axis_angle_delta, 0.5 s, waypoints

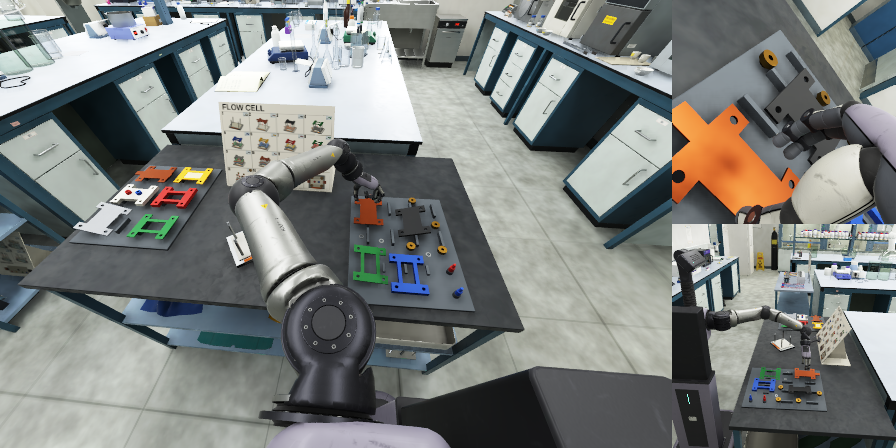R -4 -657 78, 0 0 -100, -100 0 0, 51, tips 13 7 105, 20 72 105, 5 72 105, -8 34 56. Base. Head -86 49. Camera 56 -80 603, 5 -66 -75, -100 -7 0

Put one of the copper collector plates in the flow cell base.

position: -1.1 0.0 -4.2; rotation: 0.02 -0.06 -1.00 0.7; gripper: 5.1; thumb: 0.0 0.0 0.0; index: 0.0 0.1 0.0; middle: 0.0 0.0 0.0; ring: 0.1 0.0 0.0
base: 0.0 0.0 0.0
head: 0.1 0.0
